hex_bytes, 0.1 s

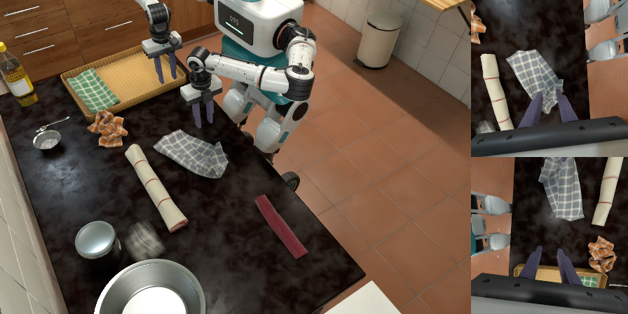R -252 935 1173, 0 100 0, -85 0 -52, 40. L -108 972 979, 0 100 0, 85 0 53, 35. Base. Camera 1897, 0 77 64, 100 0 0

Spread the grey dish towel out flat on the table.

800800800800800800B0A80085388E800800800AC1800800800
